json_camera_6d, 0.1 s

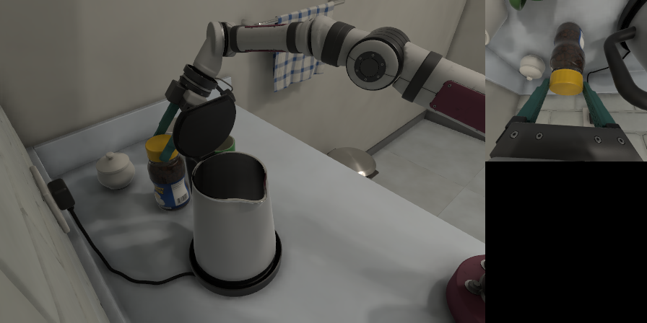R -168 -33 654, -53 79 30, 40 55 -73, 65. Camera 535, -4 -78 -62
{"arm": {"position": [-0.168, -0.033, 0.654], "rotation": [0.744, 0.268, 0.612, 0.401, 0.554, -0.730], "gripper": 0.065}}

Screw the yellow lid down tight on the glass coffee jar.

{"arm": {"position": [-0.167, -0.021, 0.660], "rotation": [0.793, 0.337, 0.507, 0.244, 0.587, -0.772], "gripper": 0.055}}
